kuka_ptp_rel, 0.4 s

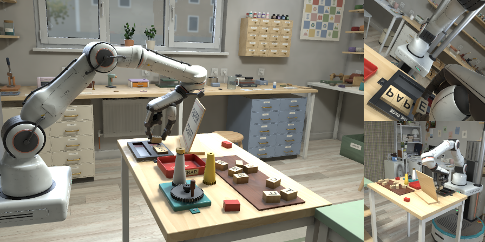R joints -17 39 67 -60 161 123, 524 167 64, -14 0 -99, -99 -7 14, 20, tips 21 39 176, 22 96 177, 9 64 89, -14 61 79, -31 59 73. Torso joints 346. Camera 283 -1052 435, 26 93 -24, 96 -26 3

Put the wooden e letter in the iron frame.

PTP_REL {A1 0.52, A2 0.00, A3 0.70, A4 2.26, A5 -1.95, A6 1.41}
GRIP(4.6)
